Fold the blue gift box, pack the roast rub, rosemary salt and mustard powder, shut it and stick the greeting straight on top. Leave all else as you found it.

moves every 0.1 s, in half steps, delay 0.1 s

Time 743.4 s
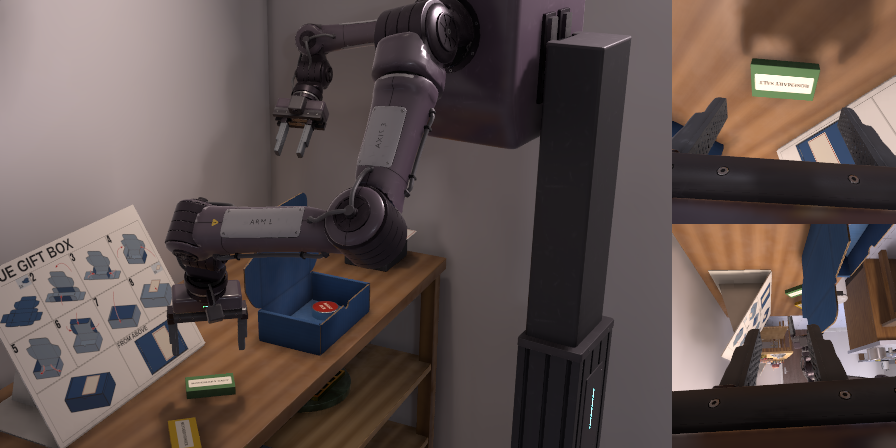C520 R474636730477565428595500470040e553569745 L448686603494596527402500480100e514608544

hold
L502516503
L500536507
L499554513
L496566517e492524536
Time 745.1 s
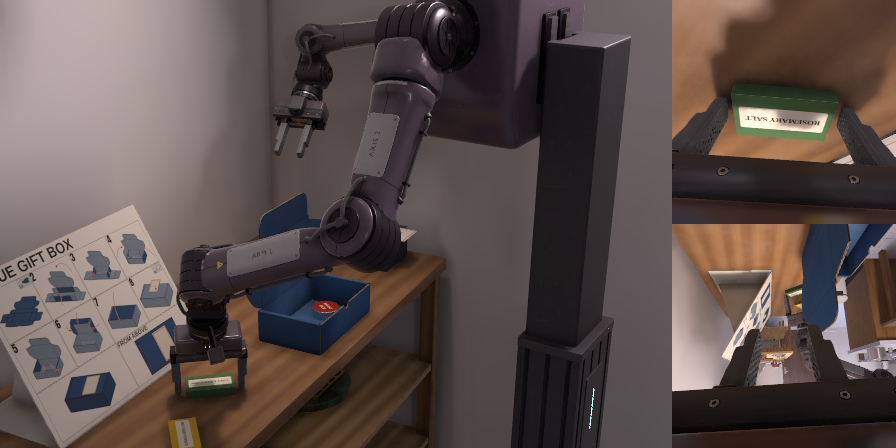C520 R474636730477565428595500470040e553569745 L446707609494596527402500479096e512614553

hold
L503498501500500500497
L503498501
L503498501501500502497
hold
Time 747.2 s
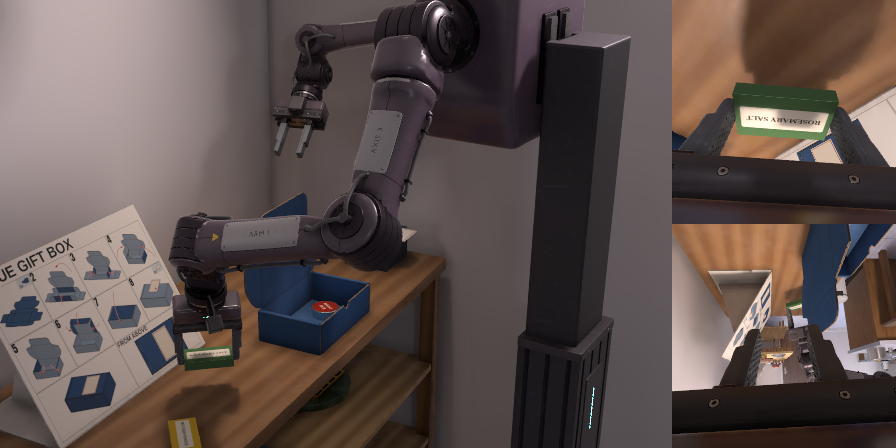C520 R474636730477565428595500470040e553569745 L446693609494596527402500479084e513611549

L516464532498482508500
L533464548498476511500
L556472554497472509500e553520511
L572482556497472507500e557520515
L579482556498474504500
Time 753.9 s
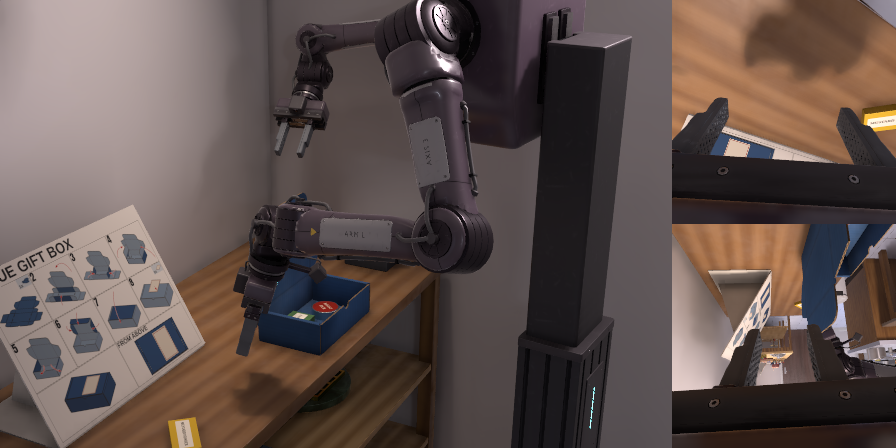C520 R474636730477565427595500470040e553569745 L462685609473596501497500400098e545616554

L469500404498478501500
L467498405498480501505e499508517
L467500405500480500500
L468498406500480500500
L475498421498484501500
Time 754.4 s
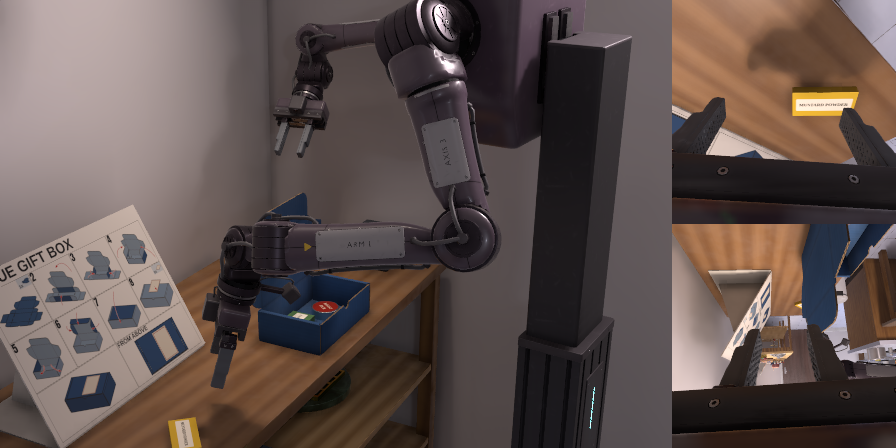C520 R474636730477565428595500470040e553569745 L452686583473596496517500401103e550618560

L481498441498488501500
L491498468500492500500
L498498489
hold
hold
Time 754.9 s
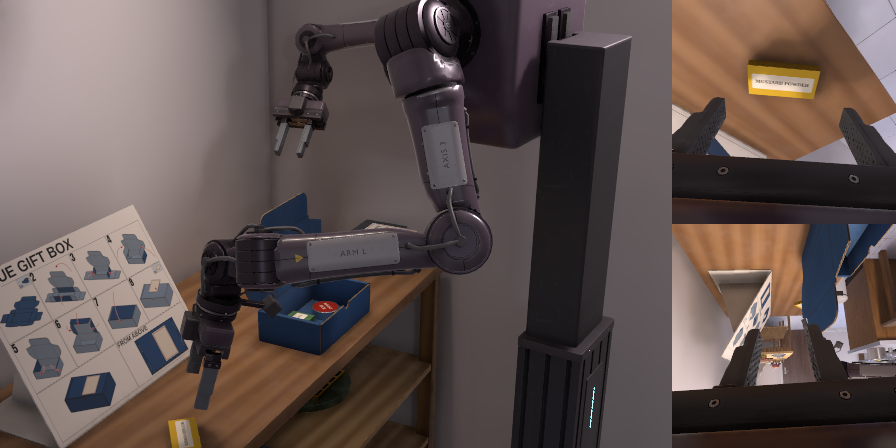C520 R474636730477565428595500470040e553569745 L447686570474596493526500404103e547620563

hold
hold
L497516499
L493534500
L488554500
L484568498
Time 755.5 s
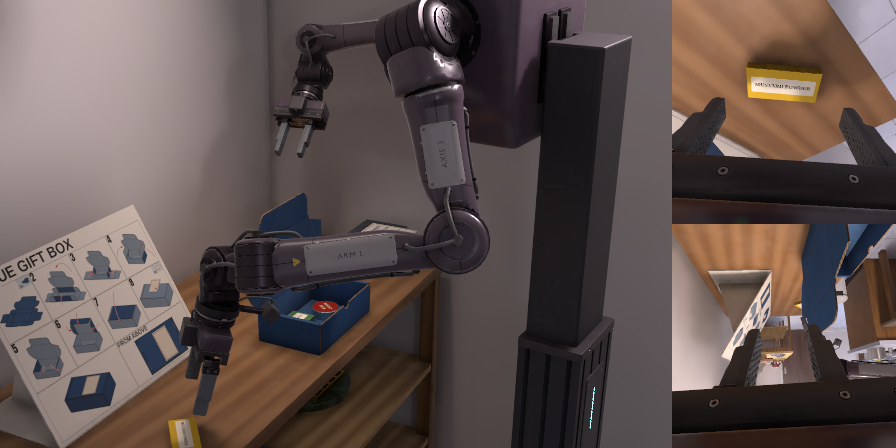C520 R474636730477565427595500470040e553569745 L446689570474596493526500404103e546620561

L483566496
L488552496
L492536498499502503500
L496522498
L499508498
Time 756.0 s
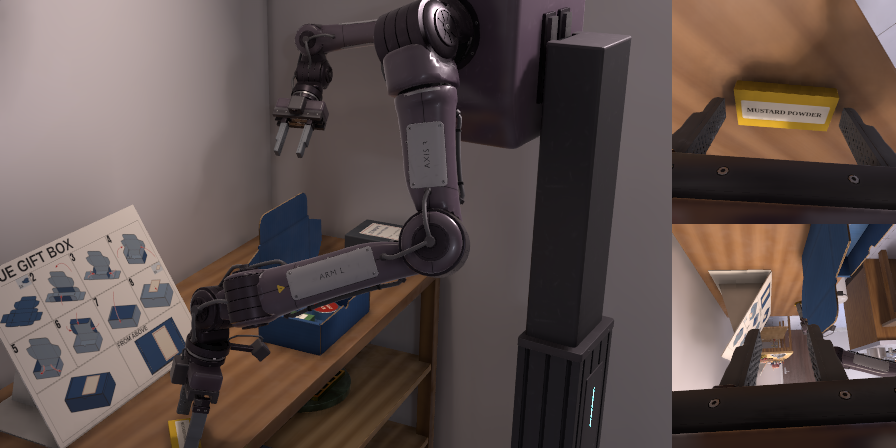C520 R474636730477565428595500470040e553569745 L442705569473596493526500403103e538619558

hold
hold
L503498501500500500497
L503500501500500500496
hold
hold
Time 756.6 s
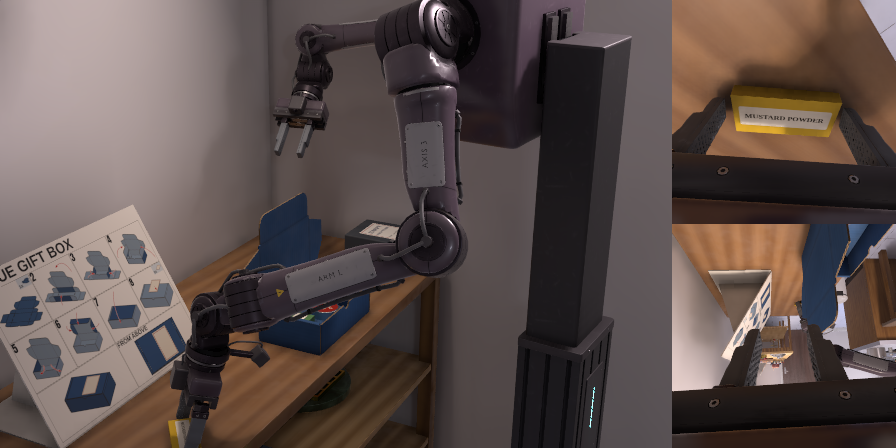C520 R474636730477565428595500470040e553569745 L442707569473596493525500403103e538619558

hold
L502498499500500500497
hold
L502498499500500500497
hold
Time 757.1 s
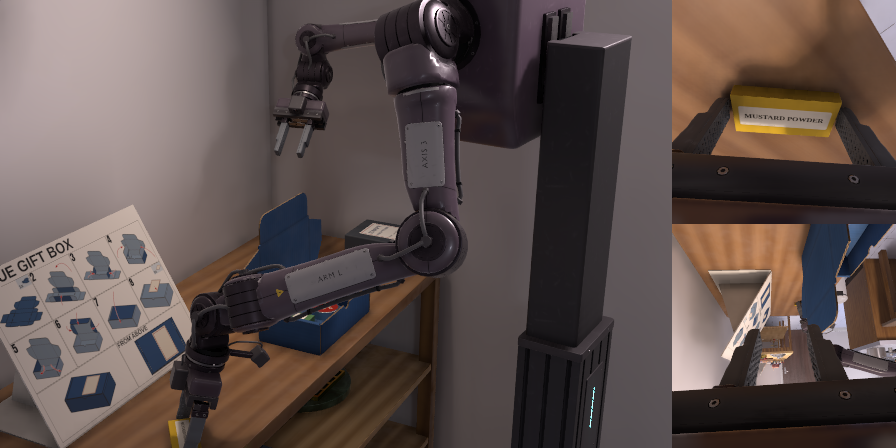C520 R474636730477565428595500470040e553569745 L442707569473596493525500403093e538619558

L503498501500498500497
hold
L501498502500500500497
hold
L502498499
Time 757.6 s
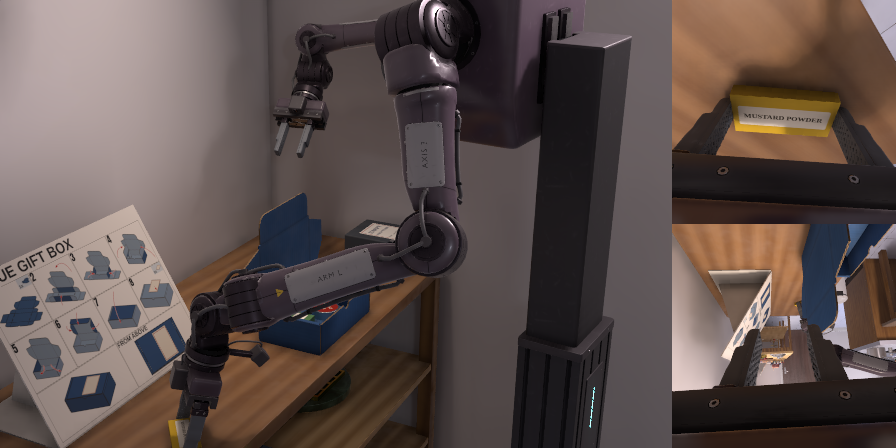C520 R474636730477565428595500470040e553569745 L442707569473596493526500403089e537619558

L502496499
L502488499e497498492
L503474501
L503442501
L503420501
L503440501
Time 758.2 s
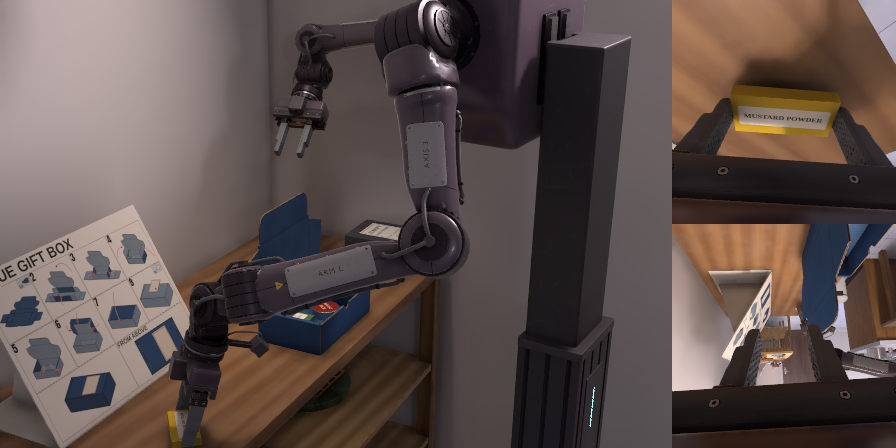C520 R474636730477565428595500470040e553569745 L442700569473596493526500403089e539619557

L503478501
hold
hold
L513496516498504501500
L526492536498508501500
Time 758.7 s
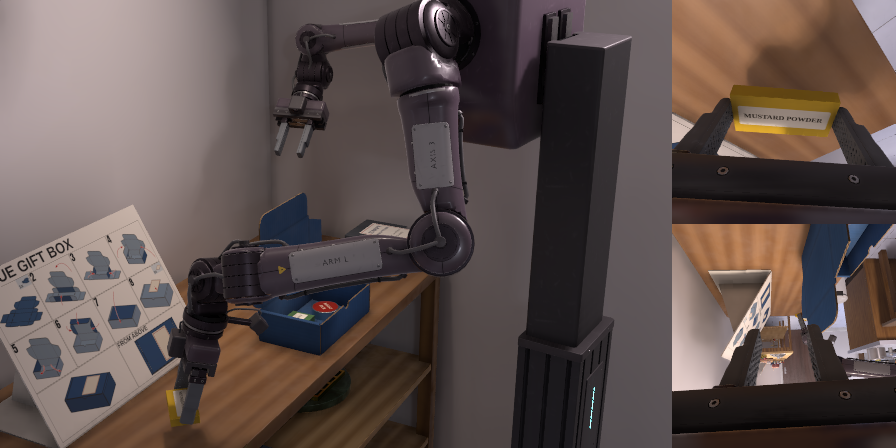C520 R474636730477565427595500470040e553569745 L442693569473596493526500403089e541620559

L539488560497514502500
L551486579494518502500
L559486588494520502500
L561488591496522500500
L560488590496522498500e487482465
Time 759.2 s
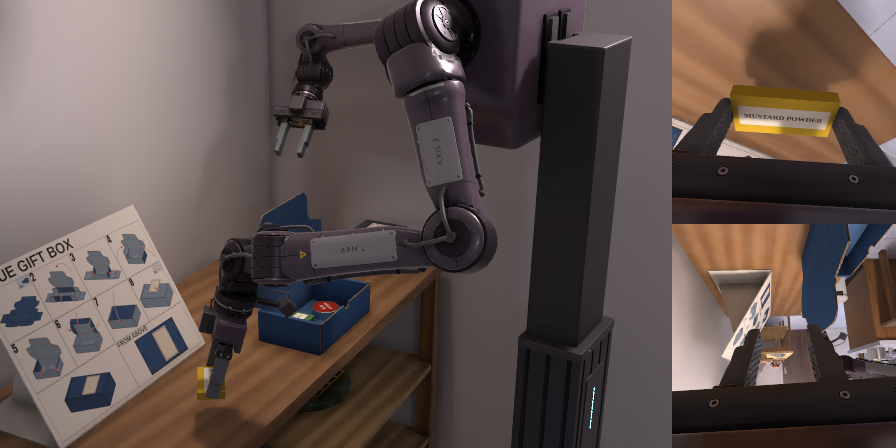C520 R474636730477565427595500470040e553569745 L453690587471595492513496401089e547616554

L560486590498522497500e473486470
L560486590499522498500e469490477
L561486591501520497500e464496488
L560482592502520496500
L556482595503520498500
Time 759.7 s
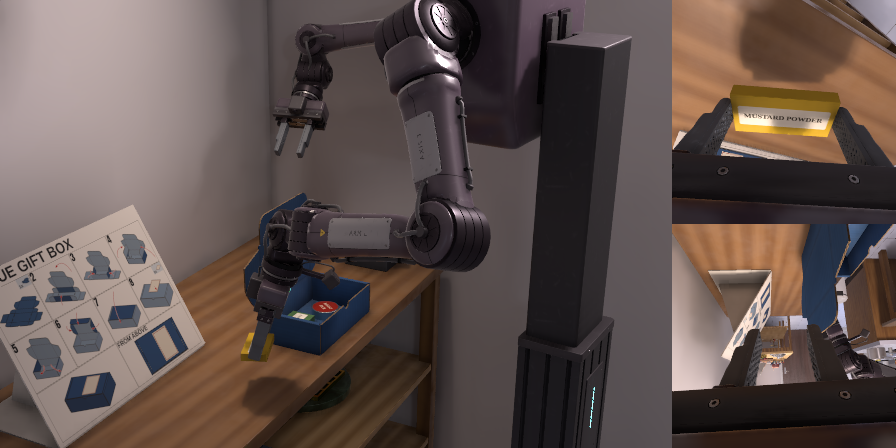C520 R474636730477565428595500470040e553569745 L470687611472596496492494401089e540611545

L555484596503518498500
L555486596503518498500
L554490598503520498500
L551496598504522500500
L550502599506522498500
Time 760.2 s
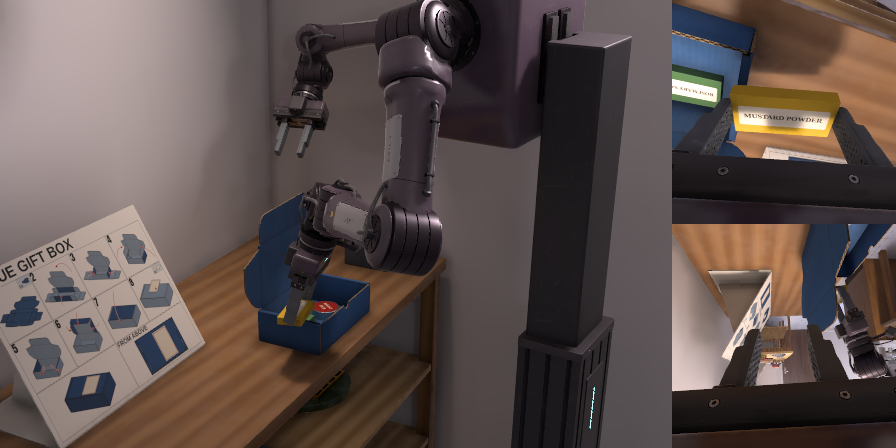C520 R474636730477565428595500470040e553569745 L485683638474596503474496404089e525615550

L548508593506522498500
L538508573504518500500
L526508548503512501500
L515504524503508501500
L506500506
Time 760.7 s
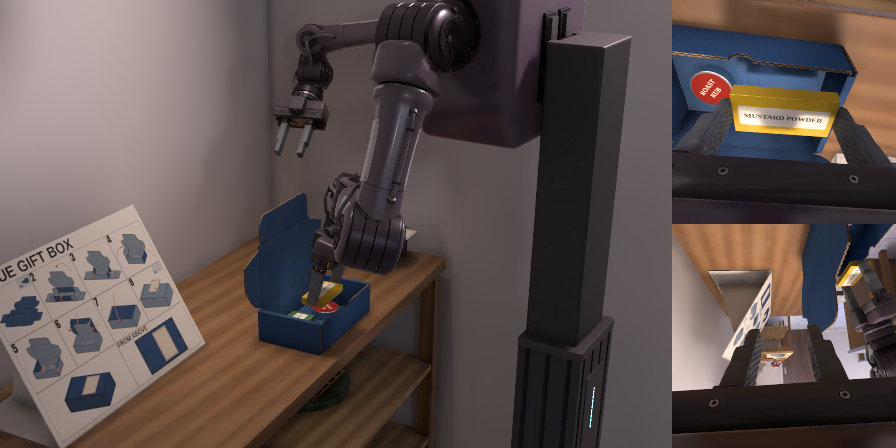C520 R474636730477565427595500470040e553569745 L495685659475596511458499409089e515620563

hold
hold
L497518499
L492540503
L489562505
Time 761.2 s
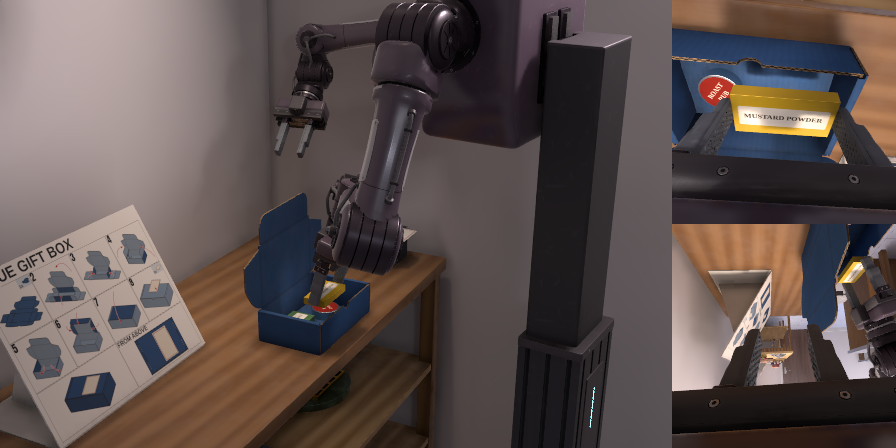C520 R474636730477565427595500470040e553569745 L495687660475596512456500410089e514620564

L487574506500502500500
L491566504e490506525
L496548500
L499530498
L502516499500500500508
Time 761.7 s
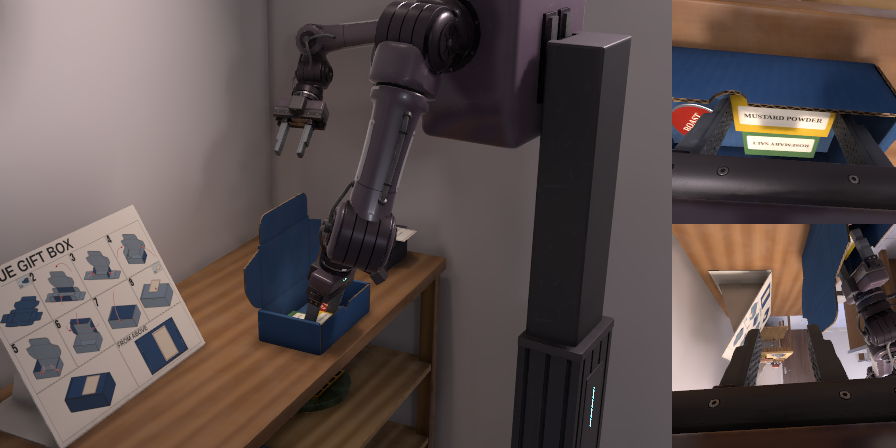C520 R474636730477565427595500470040e553569745 L492704662475596512456499410089e512621570

L502506499
hold
hold
hold
hold
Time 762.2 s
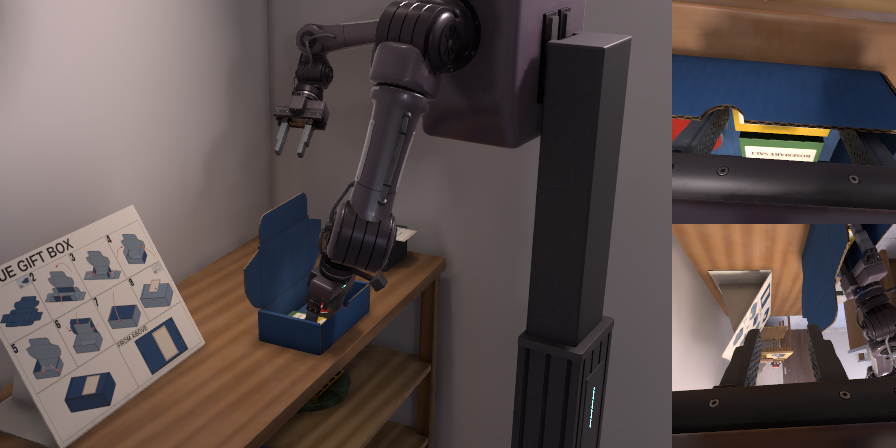C520 R474636730477565427595500470040e553569745 L492706662475596512456499410097e512621571

hold
hold
R503498498 L503488498
R503498501 L505470497
R503498501e478488488 L507446496
R502498499499498498500e476484485 L511424495503500501500
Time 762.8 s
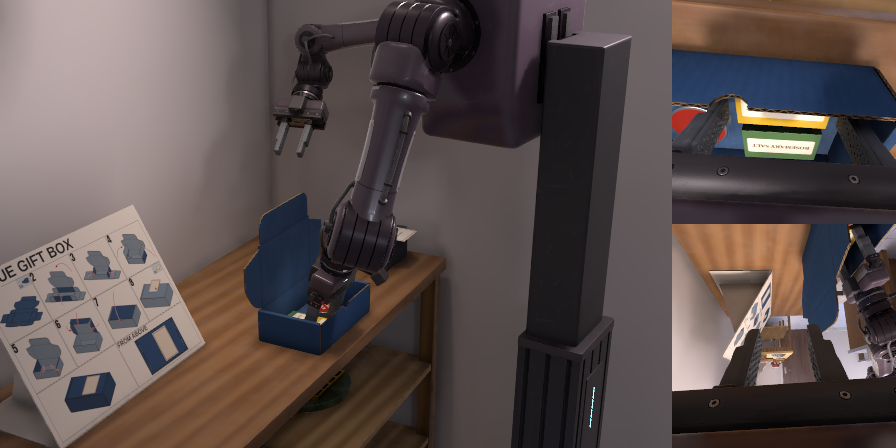C520 R474636731477565427595500470040e552568744 L493702662475596512456499410097e513621569

Re481488489 L514410496504502502500
L513402499508506505497
R505496497 L508402509515512512496
L507408519521518515500
L502412525522522516500
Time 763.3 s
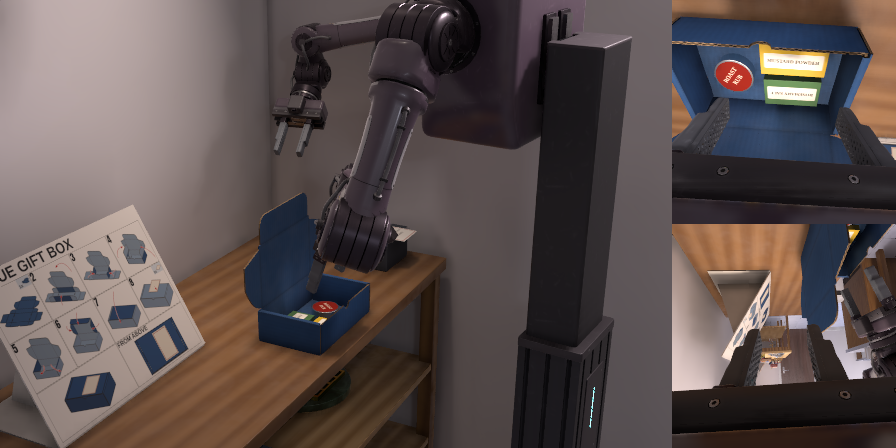C520 R474636731478564427596500471040e550566743 L496676663471593522449504414093e510617561

L501418528521526515497
L502424525520528516500
L503430527518528517497e450462492
L500436529517528515500e465470494
L500442529514530515497
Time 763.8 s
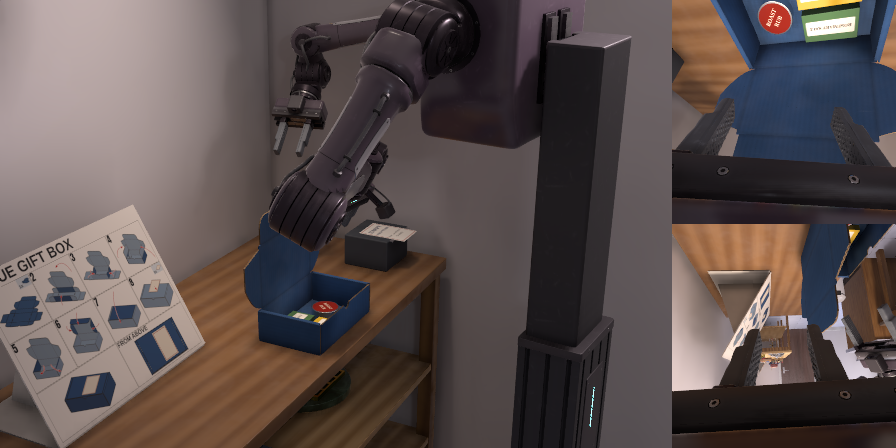C520 R474636731478564427596500470040e550566743 L495655670467582547428511431087e494606557

L497448528513532516500
L493452530511532514497
L487458532509534513500
L483466532509534513497
L475472535506534513500
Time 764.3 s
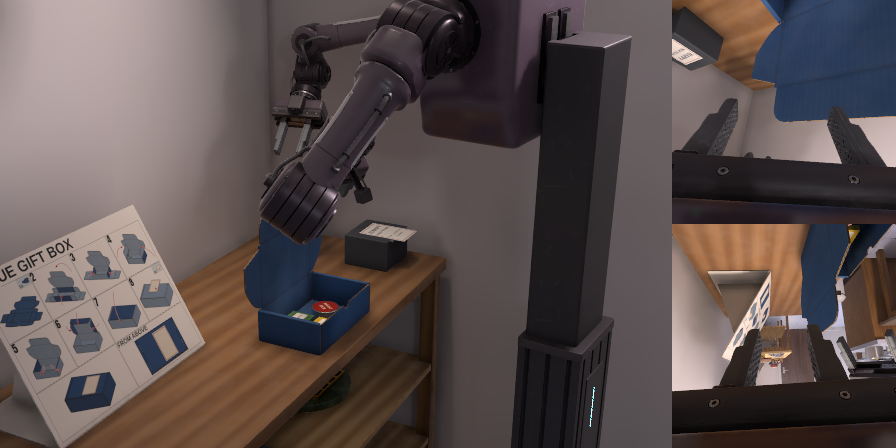C520 R474636731478564427596500471040e550566743 L493642679474572565410506457078e491603555

L466478536502534511497
L453486538498536508500e460492538
L441492534495536508497e454484546
L426498522489534505500
L419504507482530502497
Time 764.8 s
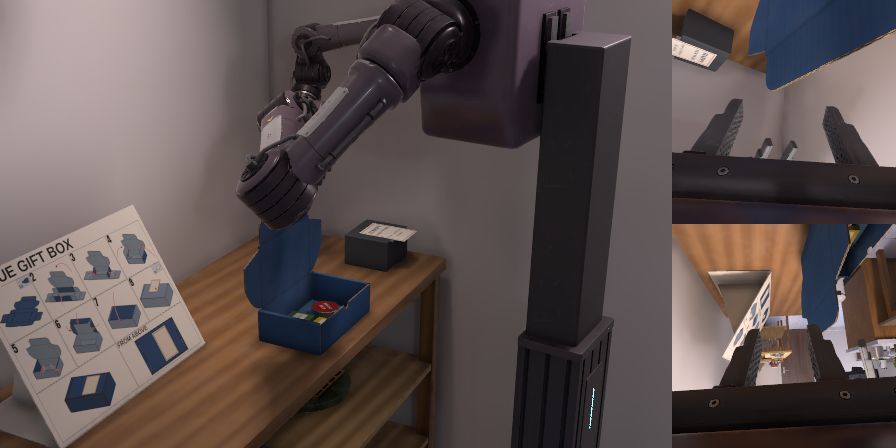C520 R474636731478565427596500470040e550566743 L479638689491570570401497489072e482601563

L422506486477526501500
L432504468472524501497
L445502452471524502500
L458500442471522502497e461452525
L470498436469520501500e460440516
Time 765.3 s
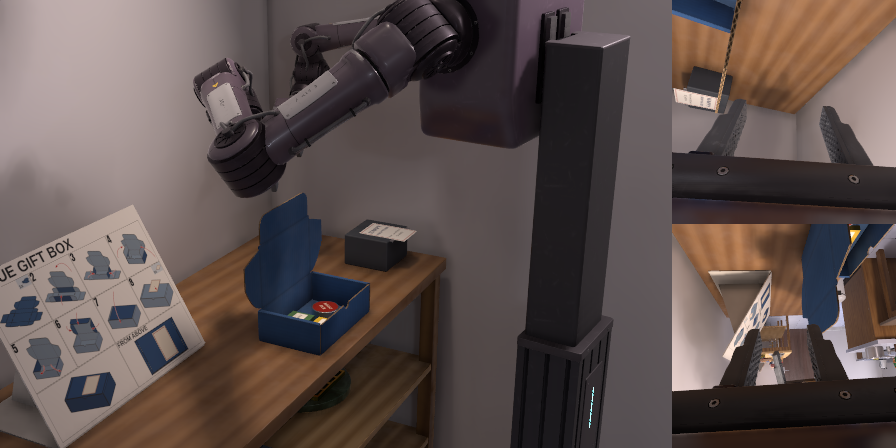C520 R473636732478564427596500470040e550566743 L460639683505585552401497515063e471592574

L478494436471520502497e465438516
L485494448478516502500e476452511
L492498465486512500497e485470510
L498500482493506500500
L501498494497502502497
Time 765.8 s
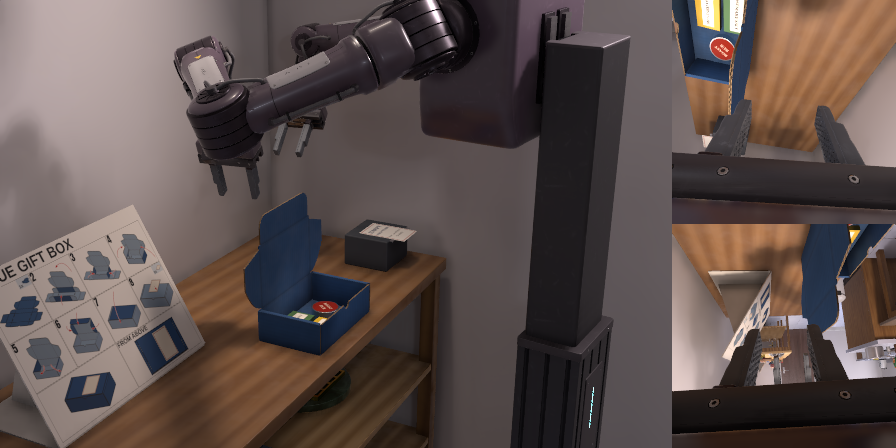C520 R473636731478565427596500471040e550566743 L454638669510594533405500530057e464579575

hold
L503498501500500500497
hold
L502498499500500500497
hold
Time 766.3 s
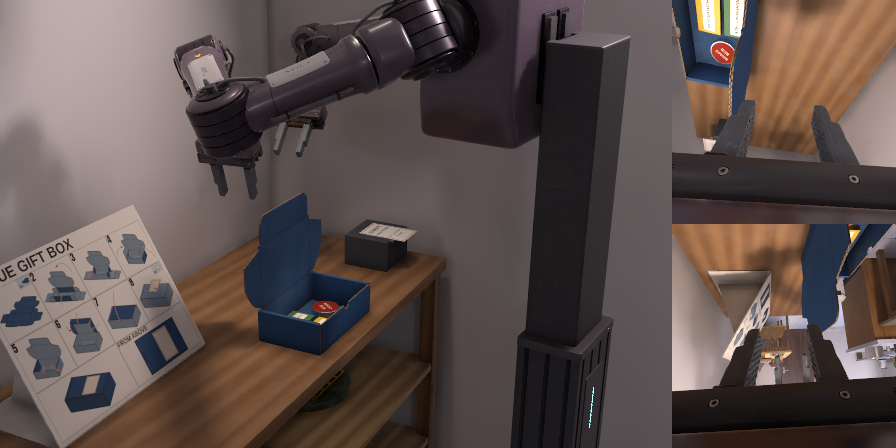C520 R474636731478565427596500471040e550566743 L454638669510594532405500530048e464578576

R508498495 L502498499500500500497
R510496493
L504498500500500500497
hold
hold
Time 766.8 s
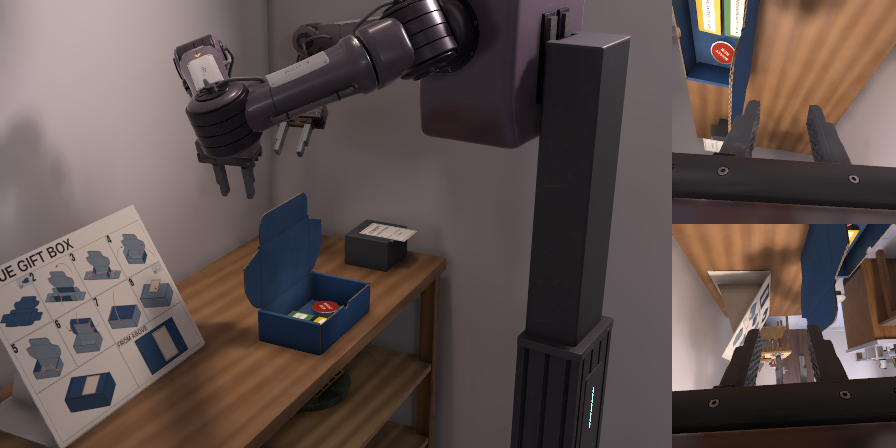C520 R474635731478565427596500471040e551566744 L455638669510594532405500530042e464578576

hold
B498503498
B492512492
L502498496500500500497 B484525484
R507494486501500502500 B477537477
L502496484503500501500 B473545473
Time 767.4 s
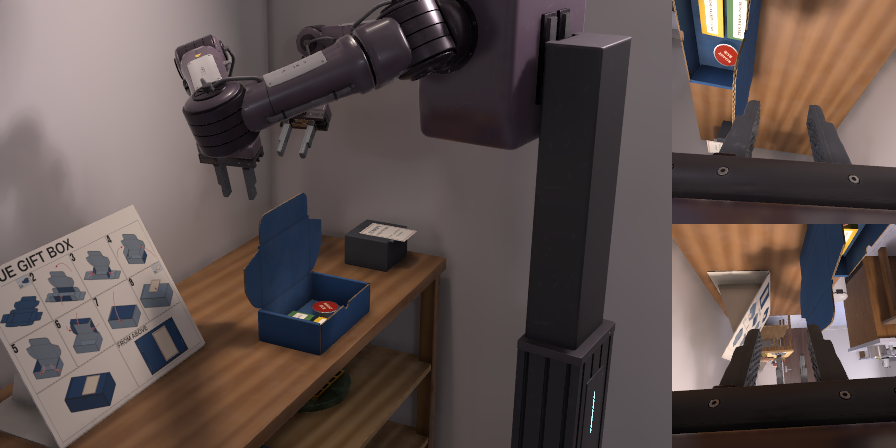C520 R476636730476564427595499468040e554566739 L456639668511594531405500533042e462578572

B471548471
B471547471
B474541474
B481531480
B489519488
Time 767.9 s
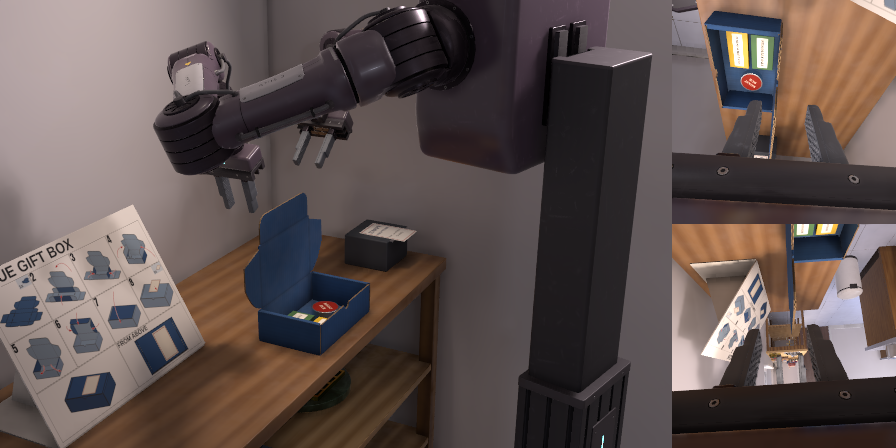C520 R486635707468565431591500458040e564567711 L458638648514594531409500542039e455578556

L505500509 B496507495
hold
hold
hold
hold
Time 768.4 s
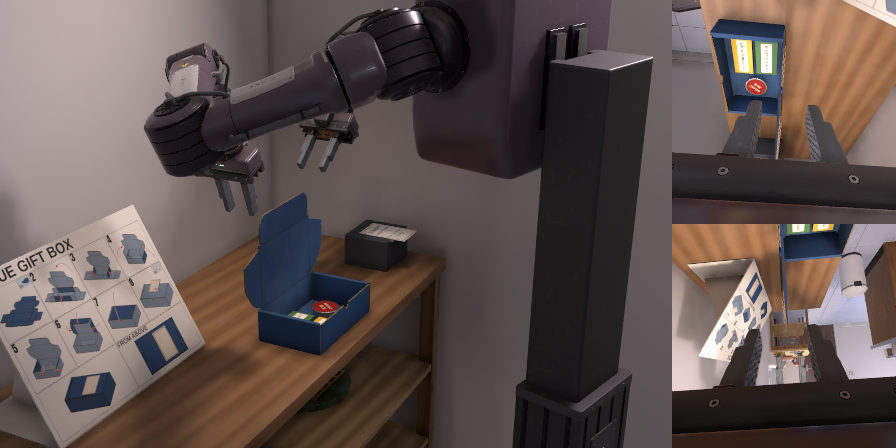C520 R487636706467564431590500456040e565566706 L459639648515594530410500545039e453578554

hold
hold
hold
hold
hold
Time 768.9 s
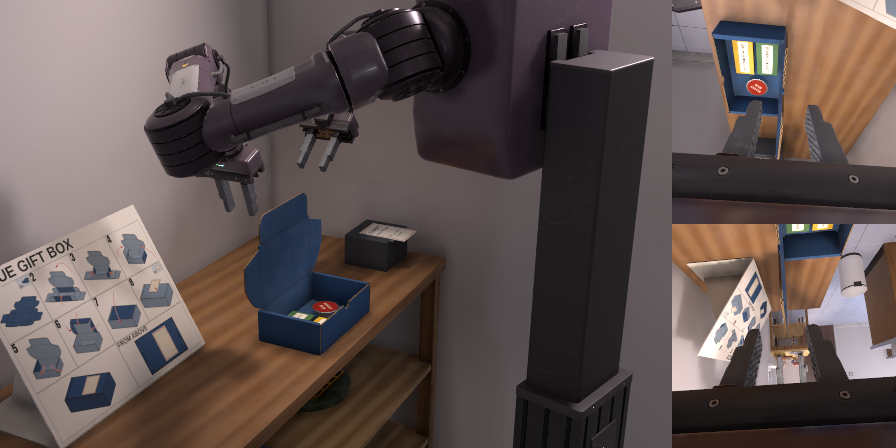C520 R487635705467565431590500456040e566567706 L459638646515594530410500544039e454578553

R506510495 L503514497e499496501
R505524490e489504494 L503534495e497492500
R501540483e493508495 L502560493e499494499
R499548477500500500497e492514491 L502578493e503508500
R495550470 L504584499500498500500e509524508
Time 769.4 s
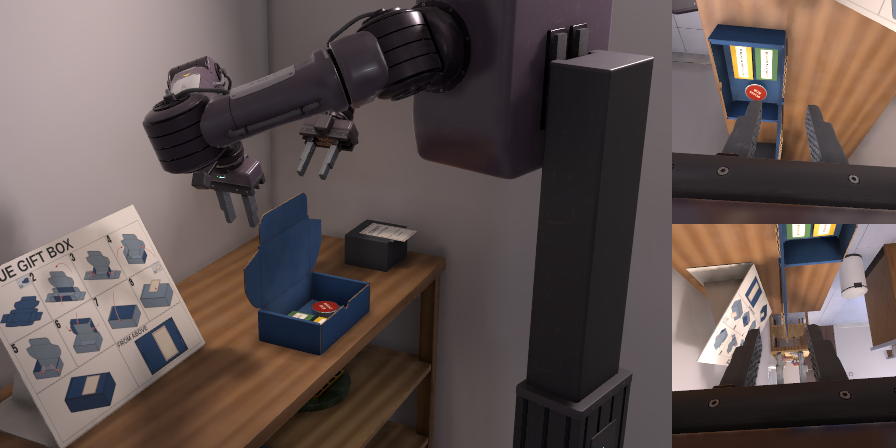C520 R487641704467564431590500456040e566568706 L459646646515594530410500545039e453577552

R489546464 L508582503e510528515
R488540462 L509570510e510528520
R489530464 L509556513
R493520471 L509540510
R498512480 L508524506
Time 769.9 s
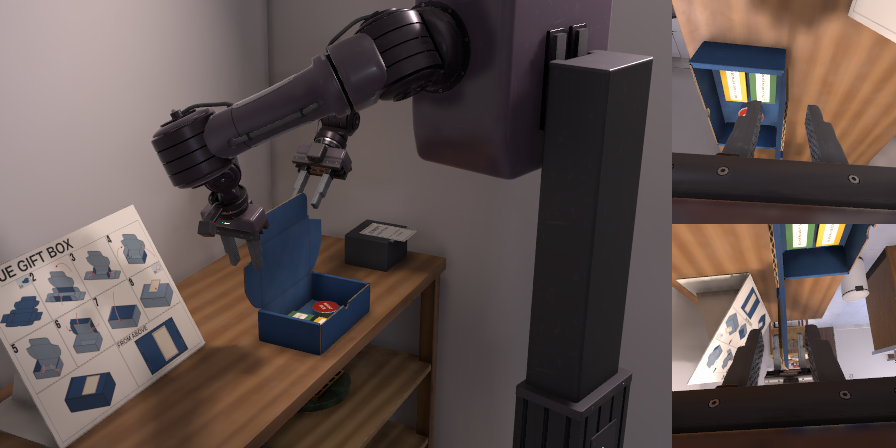C520 R483653696467564431590500457037e564574703 L460667648515594530410500544039e456584555

R501504489 L505510503
hold
L501498499
R506498498500500500463 L501498499500500500461
hold
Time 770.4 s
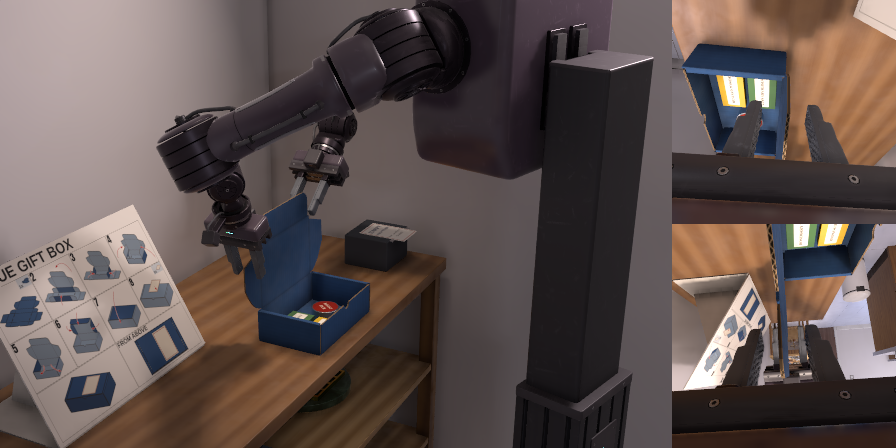C520 R482655694467564431590500456037e564576702 L461670649515594530410500544039e456586556

hold
hold
hold
hold
hold
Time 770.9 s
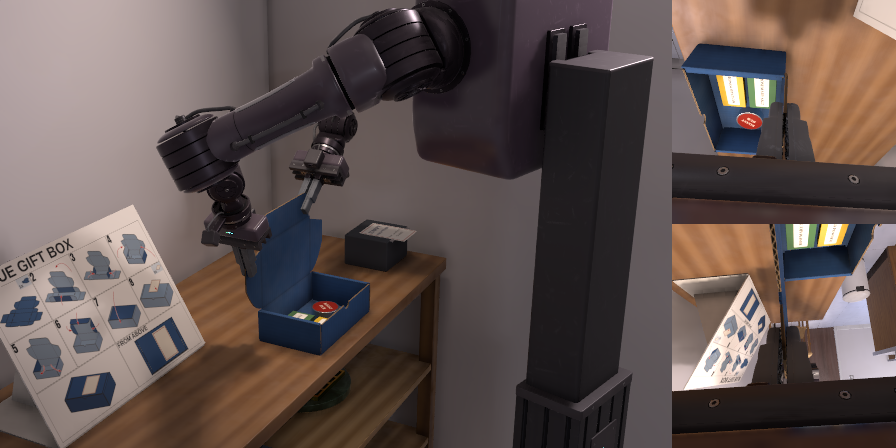C520 R482655694467564431590500457002e564576702 L461670649515594530410500544002e456586556

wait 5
R503496497
hold
hold
hold
R506498495506500516507
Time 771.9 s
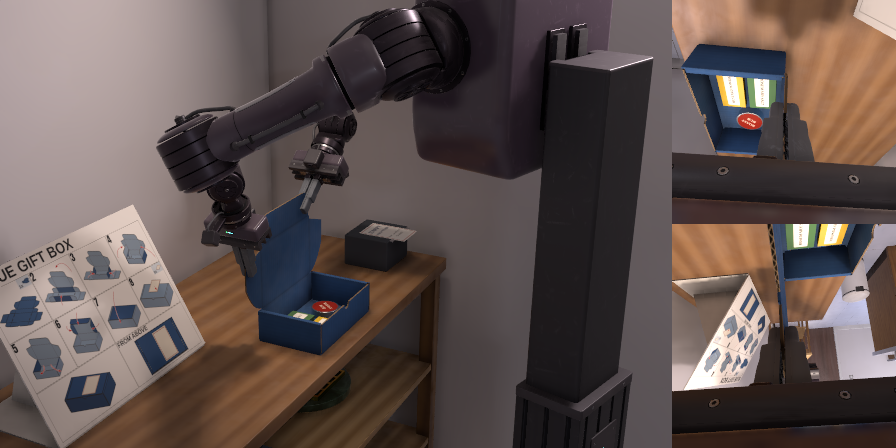C520 R482655694467564431590500457002e563575702 L461670649515594530410500544002e456586556

R510498494514500531500
R514500495515502535500
R512500495515500535500
R509500495515500535500 L501498499501500499500
R506500495515500535500
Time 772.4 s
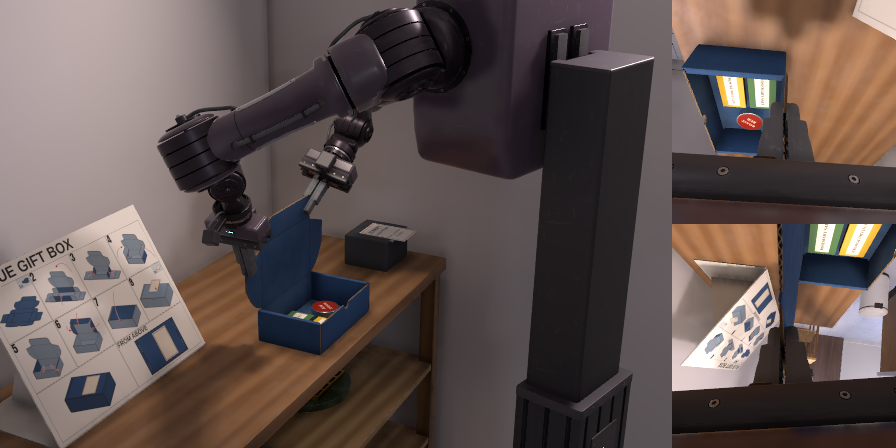C520 R484655693452563439587526458002e583582707 L461670649514594530410499544002e456586556

R506500495515500538500
R507500496515500538500
R507502496516498536500 L503498497
R507502496515498535500
R507502496515500535500
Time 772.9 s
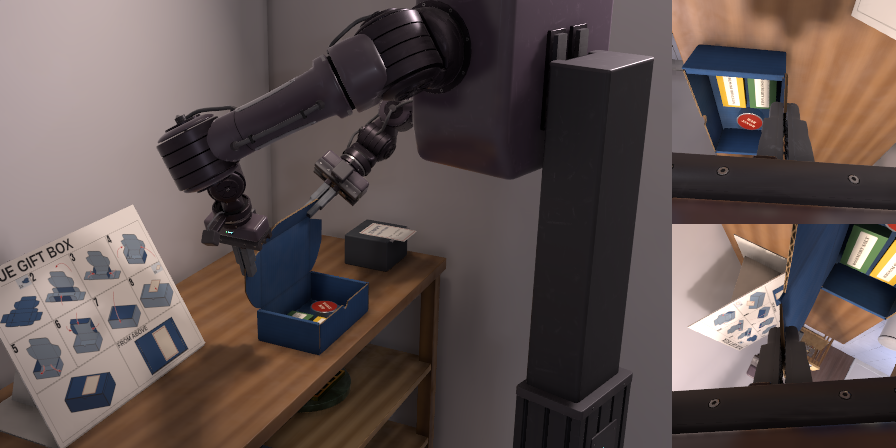C520 R485656693433553448573558465002e600587707 L461670649514594530410499544002e456586556

R507502496516500536500
R506502498516500536500
R504504496515500535500
R504504496515498535500
R504504496515498535500
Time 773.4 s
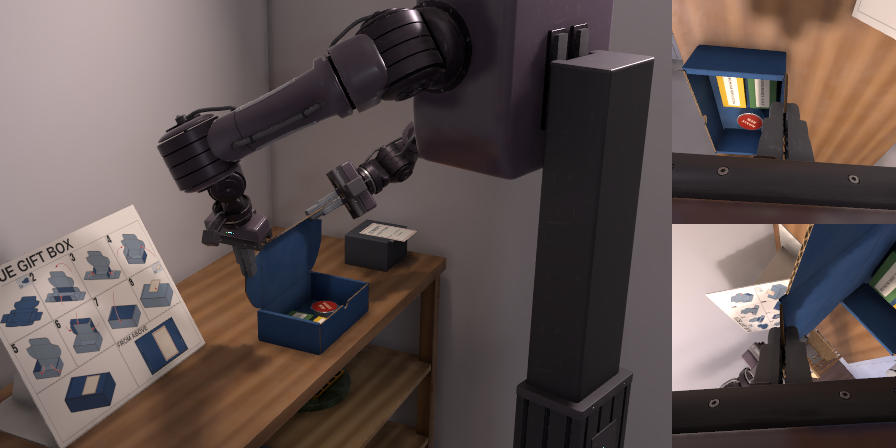C520 R486657692418536455550583476002e608592703 L461670649514594530410499544002e456586556

R504504496515500535500
R504504496515500535500
R503504497518500535500
R503504497518500535500
R503504497516500534500
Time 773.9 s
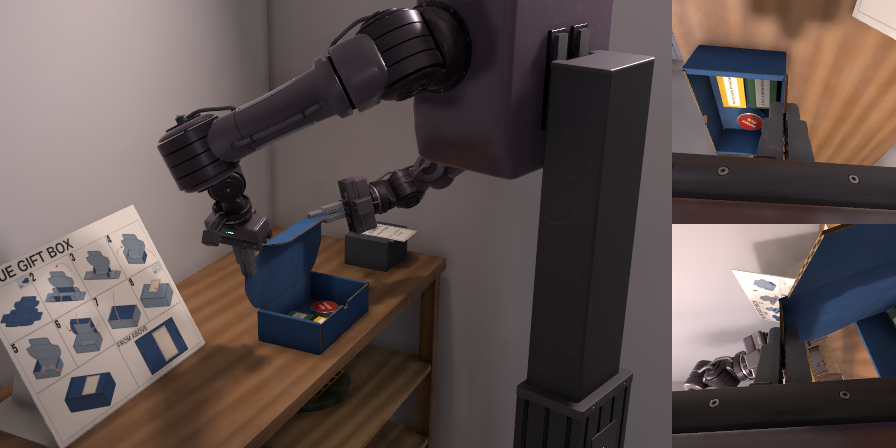C520 R487659692410514459520598490002e610599698 L461670649514594530410499544002e456586556

R501504499516500534500
R501504499515500535500
R501504499516500536500
R501504499518500535500
R499504499516500534500
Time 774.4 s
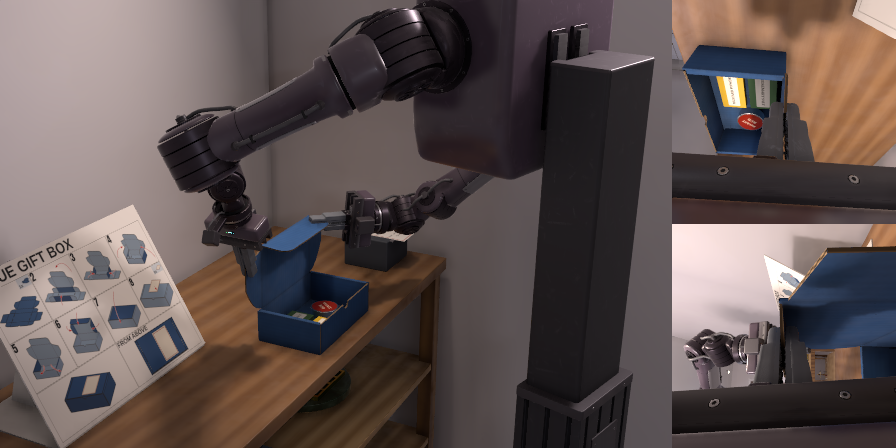C520 R487661692409491459487599506002e603608691 L461670649514594530410500544002e456586556

R499504499516500534500
R500504500515502532540
R501502499510502520540
R501498499504502507540
R504498499501502501540
